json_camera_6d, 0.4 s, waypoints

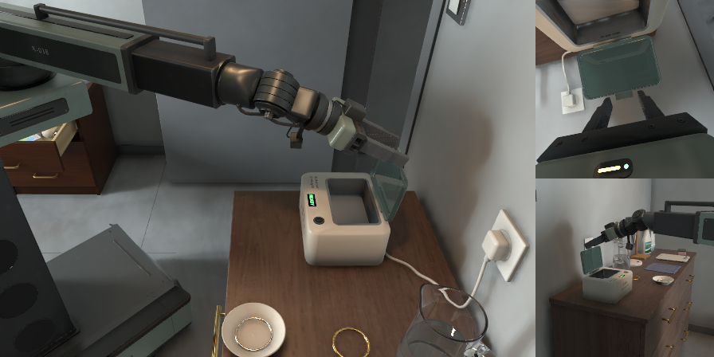R 242 -55 826, 89 35 30, -2 -61 79, 56. Camera 1477, 1 -79 -61
{"arm": {"position": [0.242, -0.055, 0.826], "rotation": [-0.462, 0.710, 0.532, -0.025, -0.610, 0.792], "gripper": 0.056}}

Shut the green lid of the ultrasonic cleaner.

{"arm": {"position": [0.247, -0.055, 0.827], "rotation": [-0.460, 0.709, 0.534, -0.024, -0.611, 0.791], "gripper": 0.032}}
